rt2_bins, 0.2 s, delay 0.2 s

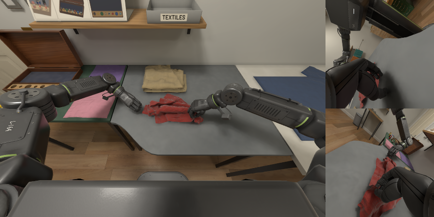R 415 -161 62, 0 0 -100, 22 97 0, 0, tips 13 36 102, 18 47 104, 4 47 104, -11 44 102, -23 46 92. L 497 159 16, 9 -43 -90, 76 61 -22, 31, tips 12 -18 104, 18 -61 105, 4 -61 105, -11 -62 102, -23 -64 92. Base. Head 0 54. Camera 125 -1 536, 58 0 -81, 0 -100 0

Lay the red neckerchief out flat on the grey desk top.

0 128 128 128 128 128 128 255 128 128 128 128 128 128 128 128 128 128 128 128 128 128 128 128 128 132 132 128 132 117 128 131 128 128 126 128 128 126 128 128 126 128 128 126 128 128 128 128 128 128
